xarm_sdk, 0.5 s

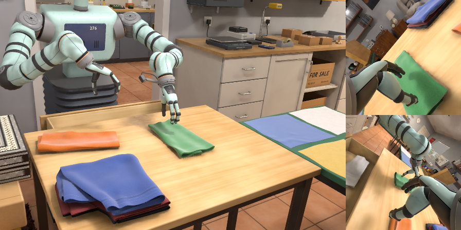R 551 -65 938, 5 9 -99, 46 88 10, 57, tips 12 4 105, 18 74 106, 3 75 105. L 682 122 861, 0 0 -100, -100 3 0, 59, tips 13 -4 105, 18 -75 105, 3 -75 105. Base. Camera 1620 -455 1311, -78 50 -37, 51 86 6
right.set_servo_cartesian([550.5, -64.8, 938.2, 174.1, 0.1, 152.1])
right.set_gripper_position(606)
right.move_thumb(12.4, 4.4, 104.6)
right.move_index(17.8, 74.2, 105.8)
right.move_middle(3.3, 74.7, 105.4)
left.set_servo_cartesian([681.8, 122.2, 860.7, 179.7, 0.2, -91.8])
left.set_gripper_position(623)
left.move_thumb(12.5, -3.7, 104.7)
left.move_index(17.7, -75.3, 105.3)
left.move_middle(3.1, -75.3, 104.9)
base.move(0.0, 0.0, 0.0)

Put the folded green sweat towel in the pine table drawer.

right.set_servo_cartesian([550.4, -64.5, 938.2, 174.1, 0.2, 152.1])
right.set_gripper_position(609)
right.move_thumb(12.5, 5.0, 104.6)
right.move_index(17.8, 73.6, 105.8)
right.move_middle(3.3, 74.9, 105.4)
left.set_servo_cartesian([684.3, 121.2, 826.5, 179.8, 0.2, -91.2])
left.set_gripper_position(625)
left.move_thumb(12.6, -3.4, 104.7)
left.move_index(17.6, -74.7, 105.3)
left.move_middle(3.1, -75.5, 105.0)
base.move(0.0, -0.1, 0.0)
